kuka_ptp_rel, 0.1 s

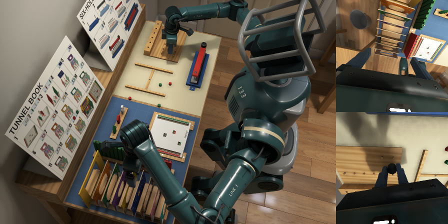R joints 56 61 -57 99 -105 95 19, 457 -345 854, 1 1 -100, -24 97 1, 24. L joints 110 72 -82 105 -76 115 -143, 384 372 1084, -1 0 -100, 0 -100 0, 110. Torso joints 347. Base. Camera 223 770 2067, 11 -53 -84, -97 -26 4

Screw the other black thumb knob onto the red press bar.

R: PTP_REL {A1 1.47, A2 0.38, A3 0.47, A4 1.38, A5 0.90, A6 1.75, A7 -3.92}
R: GRIP(0.0)
